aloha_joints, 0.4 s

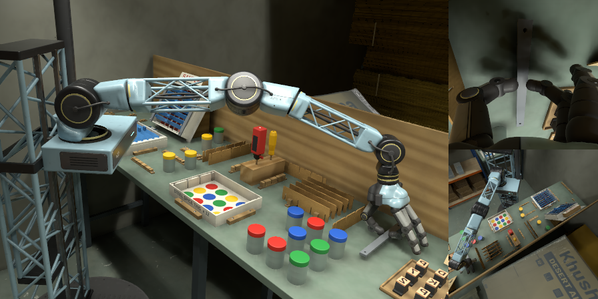R joints -3 79 -33 36 27 61 34, 1031 -147 23, 14 -15 -98, 66 -72 21, 13, tips 0 -21 158, 30 99 175, 0 15 160, -30 100 174. Torso joints 563. Base. Camera 481 -1136 672, 2 93 -37, 100 0 6
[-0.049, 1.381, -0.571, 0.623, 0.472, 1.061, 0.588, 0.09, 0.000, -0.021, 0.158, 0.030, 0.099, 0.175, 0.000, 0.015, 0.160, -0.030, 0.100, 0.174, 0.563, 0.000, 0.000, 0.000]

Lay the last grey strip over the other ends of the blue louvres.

[-0.112, 1.245, -0.638, 0.781, 0.522, 1.076, 0.529, 0.00, 0.000, -0.009, 0.151, 0.030, 0.095, 0.176, 0.000, -0.004, 0.148, -0.030, 0.099, 0.175, 0.563, 0.000, 0.000, 0.000]
